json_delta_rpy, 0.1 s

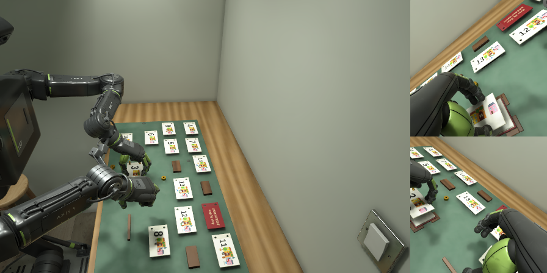R 440 -222 949, -14 31 -94, 91 42 0, 60, tips 15 9 124, 23 84 126, 6 84 125, -10 40 66, -21 39 60. L 431 -26 894, 0 -1 -100, -100 -3 0, 41, tips 14 -19 124, 24 -73 125, 6 -76 126, -10 -42 56, -22 -41 51. Base. Camera 482 -882 1587, 19 82 -53, 98 -19 6

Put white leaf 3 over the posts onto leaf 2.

{"left": {"position": {"x": 0.4, "y": -0.3, "z": -5.5}, "grip": 0.28}}
